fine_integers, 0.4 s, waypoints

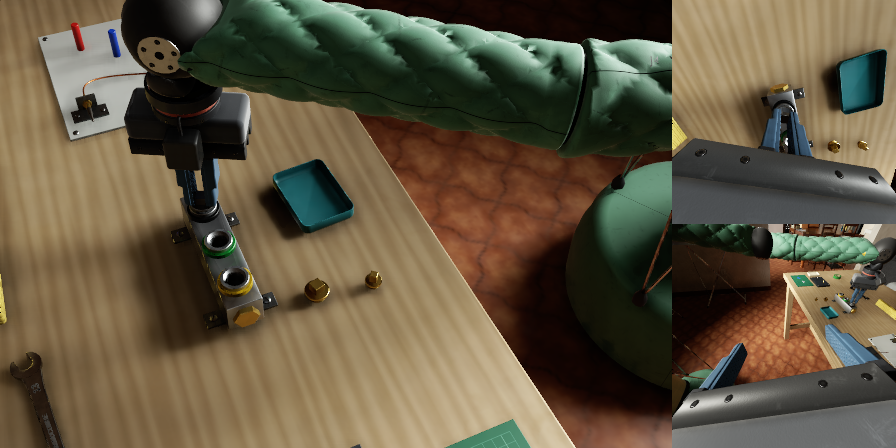R 627 -168 260, 10 92 -38, 97 0 26, 110. L 1048 242 69, 0 0 -100, -95 31 0, 11. Camera 1067 825 693, -18 -62 -76, -97 25 2
62746,-16764,25956,-14134,-16750,-12250,11000,104817,24154,6919,-18432,25416,11,1083

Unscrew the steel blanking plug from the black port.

62753,-16771,25948,-14136,-16763,-12255,11000,104805,24142,6967,-27178,15761,69,0
